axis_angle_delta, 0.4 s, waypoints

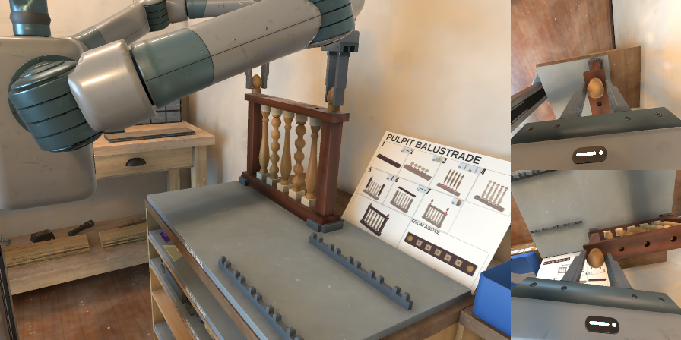R 716 -88 372, 0 0 -100, 33 94 0, 47. L 716 312 371, 0 0 -100, 100 -1 0, 47. Base. Camera 32 -869 497, 48 82 -30, 87 -50 3

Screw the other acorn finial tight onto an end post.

right position: 0.0 0.0 0.0; rotation: 0.00 0.00 1.00 44.2
left position: 0.0 0.0 0.0; rotation: 0.00 0.00 1.00 44.9
base: 0.0 0.0 0.0
